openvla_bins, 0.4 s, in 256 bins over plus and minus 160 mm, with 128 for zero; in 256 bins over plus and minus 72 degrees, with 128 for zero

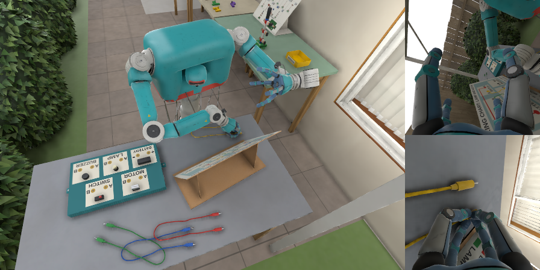R 192 -17 1095, 65 40 64, 59 25 -76, 4, tips 0 -12 121, 5 0 122, 0 5 122, -13 0 121. L 225 -185 793, -98 20 -10, -18 -47 87, 126, tips 0 73 123, 73 0 123, 0 -73 123, -73 0 123. Base. Camera 880, 3 -60 -80

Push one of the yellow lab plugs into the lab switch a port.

121 114 103 127 128 128 0 128 125 131 132 128 134 128 132 133 124 128 132 128 128 128 128 128 128 255 128 128 128 128 128 128 128 128 128 128 128 128 128 128 128
